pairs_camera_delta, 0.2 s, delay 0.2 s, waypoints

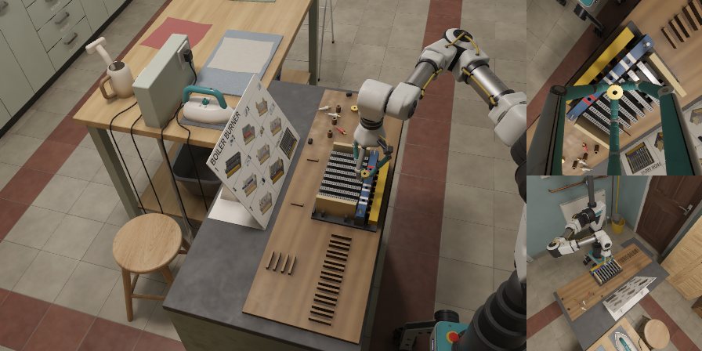R 303 -5 1416, 7 66 74, -100 1 9, 21, tips 0 -16 199, 15 9 199, -14 9 199. Base. Camera 1202, -7 -67 -74

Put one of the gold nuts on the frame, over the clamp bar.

position x=-18 y=+71 z=-54 rotation rx=+1.1 ry=+11.8 rz=+13.7 grip=-15 thumb thumb_x=+0 thumb_y=+10 thumb_z=-3 index index_x=-15 index_y=-10 index_z=-6 middle middle_x=+14 middle_y=-7 middle_z=-5 | base forward=+0 left=-1 turn_left=+0.0
